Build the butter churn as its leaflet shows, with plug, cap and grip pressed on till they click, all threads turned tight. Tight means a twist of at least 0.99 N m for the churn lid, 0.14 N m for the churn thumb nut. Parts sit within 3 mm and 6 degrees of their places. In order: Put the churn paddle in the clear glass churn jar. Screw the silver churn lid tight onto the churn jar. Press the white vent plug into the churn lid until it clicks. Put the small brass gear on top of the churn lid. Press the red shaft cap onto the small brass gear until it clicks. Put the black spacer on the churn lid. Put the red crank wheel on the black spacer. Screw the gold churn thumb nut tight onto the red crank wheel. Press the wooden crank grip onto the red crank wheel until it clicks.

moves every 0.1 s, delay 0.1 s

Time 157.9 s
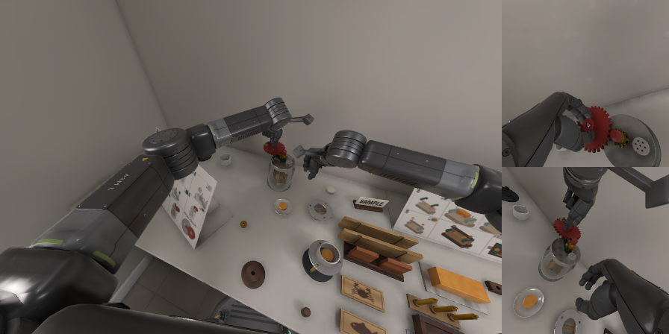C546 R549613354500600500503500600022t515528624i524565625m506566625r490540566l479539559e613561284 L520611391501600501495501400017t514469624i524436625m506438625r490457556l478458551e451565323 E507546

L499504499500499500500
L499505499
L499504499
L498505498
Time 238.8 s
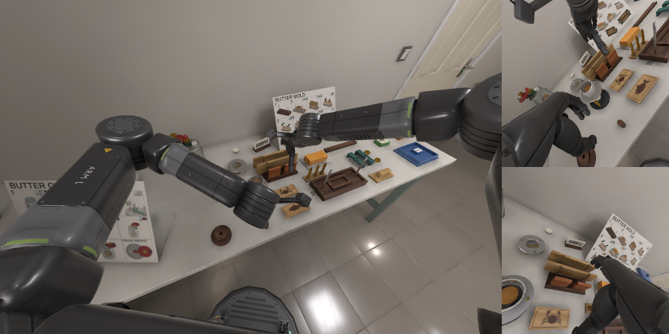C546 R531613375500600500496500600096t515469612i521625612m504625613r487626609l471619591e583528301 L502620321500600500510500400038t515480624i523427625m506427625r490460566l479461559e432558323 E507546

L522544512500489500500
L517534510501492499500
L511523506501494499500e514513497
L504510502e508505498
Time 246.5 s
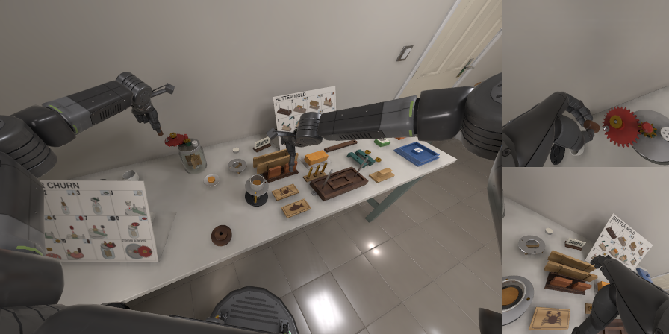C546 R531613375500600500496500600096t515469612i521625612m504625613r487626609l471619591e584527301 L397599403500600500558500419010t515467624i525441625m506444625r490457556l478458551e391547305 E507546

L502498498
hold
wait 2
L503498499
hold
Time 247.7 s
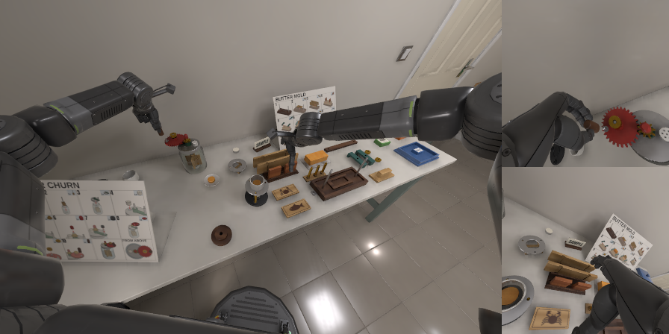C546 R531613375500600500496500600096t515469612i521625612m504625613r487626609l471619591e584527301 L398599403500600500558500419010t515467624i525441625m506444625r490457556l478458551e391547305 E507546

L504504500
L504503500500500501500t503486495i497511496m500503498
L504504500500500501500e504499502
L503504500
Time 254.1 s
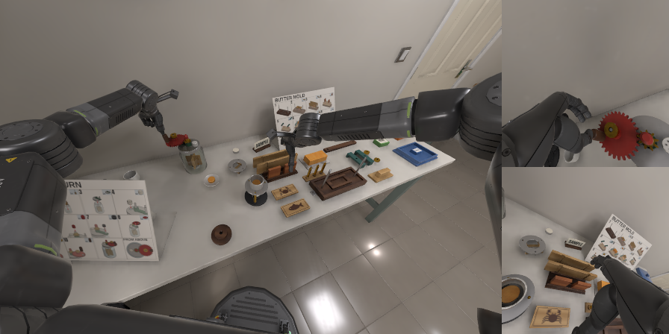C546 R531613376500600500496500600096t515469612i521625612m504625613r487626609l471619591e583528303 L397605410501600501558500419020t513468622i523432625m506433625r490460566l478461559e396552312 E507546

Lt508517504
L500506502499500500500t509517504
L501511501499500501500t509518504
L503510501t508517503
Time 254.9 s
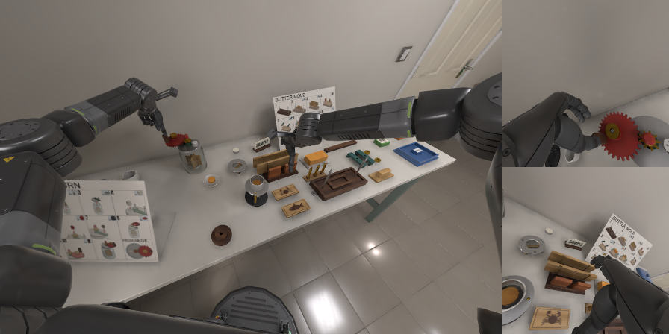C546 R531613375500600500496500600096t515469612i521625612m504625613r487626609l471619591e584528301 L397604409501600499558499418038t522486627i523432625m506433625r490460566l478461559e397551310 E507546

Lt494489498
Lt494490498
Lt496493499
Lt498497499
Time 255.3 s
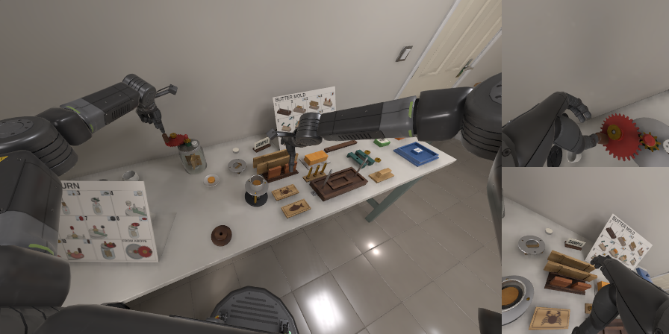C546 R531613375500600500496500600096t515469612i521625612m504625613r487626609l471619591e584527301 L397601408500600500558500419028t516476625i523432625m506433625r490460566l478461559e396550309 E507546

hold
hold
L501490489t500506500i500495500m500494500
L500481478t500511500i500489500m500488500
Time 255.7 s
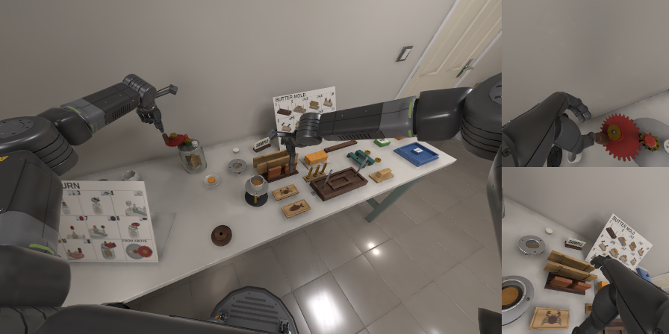C546 R531613375500600500496500600096t515469612i521625612m504625613r487626609l471619591e584528301 L397602408500600500558500419026t515474624i523432625m506433625r490460566l478461559e396550309 E507546

L499471467t500516500i500484500m500484500
L499466461e472486475
L499464459t500507500e474485474
L500467462
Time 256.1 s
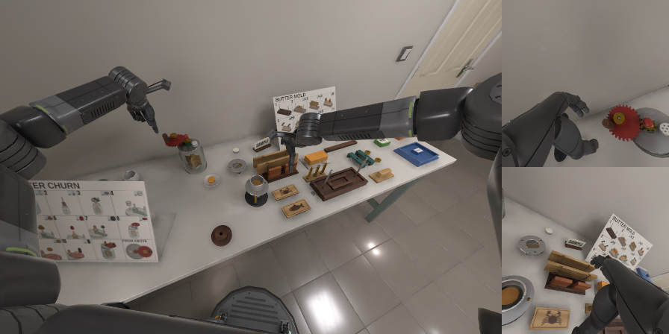C546 R531613375500600500496500600096t515469612i521625612m504625613r487626609l471619591e584528301 L397591396500600501558501419058t515490624i523417626m506417625r490460566l478461559e383545298 E507546

L500474470
L501482480
L501490489
hold
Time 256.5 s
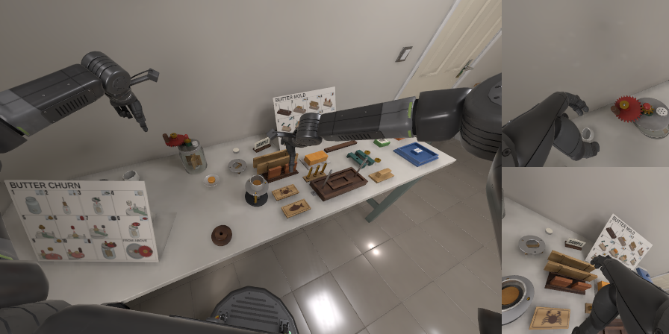C546 R532613375500600500496500600096t515469612i521625612m504625613r487626609l471619591e584528301 L397582385500600501558501419060t515491624i523416626m506416625r490460566l478461559e379543292 E507546

hold
hold
hold
hold
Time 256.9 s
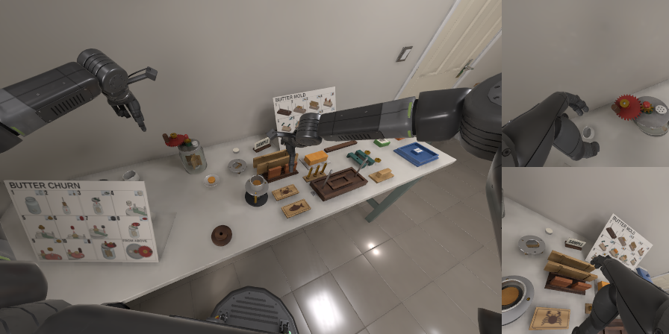C546 R531613375500600500496500600096t515469612i521625612m504625613r487626609l471619591e584528301 L397581385500600500558500419060t515491624i523416626m506416625r490460566l478461559e378543292 E507546

hold
hold
hold
hold
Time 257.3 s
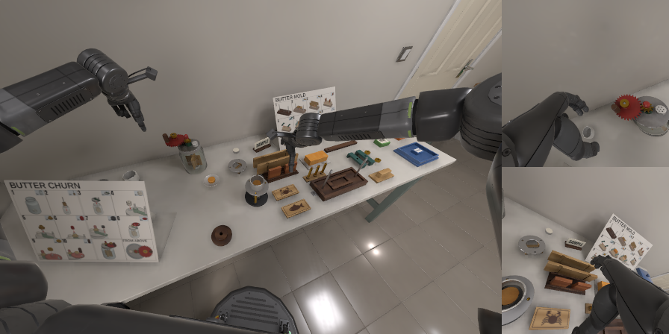C546 R531613375500600500496500600096t515469612i521625612m504625613r487626609l471619591e584528301 L397581385500600500558500419060t515491624i523416626m506416625r490460566l478461559e379543292 E507546

hold
hold
hold
hold
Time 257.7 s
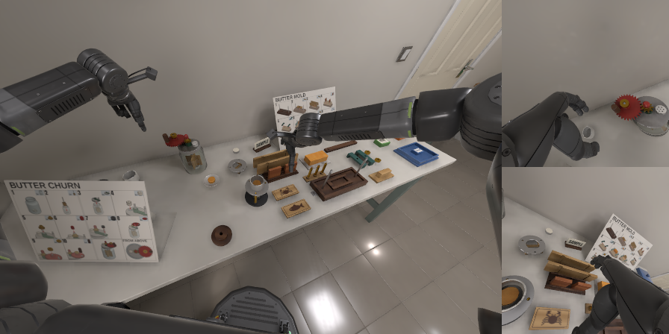C546 R532613375500600500496500600096t515469612i521625612m504625613r487626609l471619591e584528301 L397581385500600500558500419060t515491624i523416626m506416625r490460566l478461559e379543292 E507546

done
